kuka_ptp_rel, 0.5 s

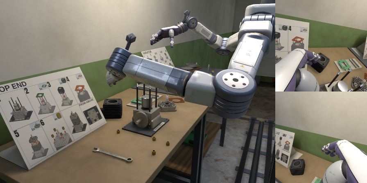R joints 56 45 -42 115 68 -57 55, 554 -67 356, 1 68 -73, 96 21 21, 96, tips 15 -12 123, 21 106 124, 4 106 125, -13 107 122, -28 104 102. L joints -1 64 12 94 117 -65 6, 491 382 253, -7 -82 -57, -100 9 0, 96, tips 15 12 123, 21 -106 124, 4 -106 125, -13 -107 122, -28 -104 102. Torso joints 791. Base. Camera 13 1110 469, 49 -82 -29, -86 -51 0

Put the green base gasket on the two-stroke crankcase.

R: PTP_REL {A1 1.82, A2 -7.07, A3 -5.93, A4 -15.32, A5 12.10, A6 -2.08, A7 -31.72}
